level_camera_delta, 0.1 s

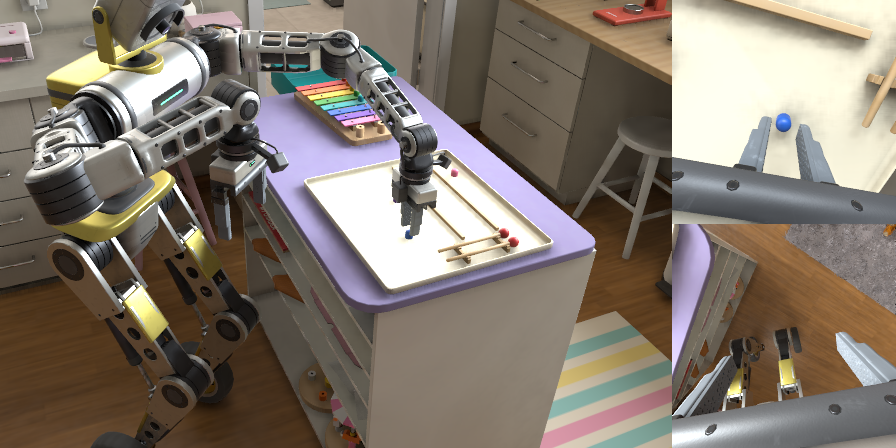R -146 701 1022, 0 100 0, -40 0 -92, 110. L 181 903 1283, 0 100 0, 42 0 -91, 29. Base. Camera 1719, 1 58 82, 100 -2 0

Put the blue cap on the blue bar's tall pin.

R500500500 L499514499500500499500 B500500500
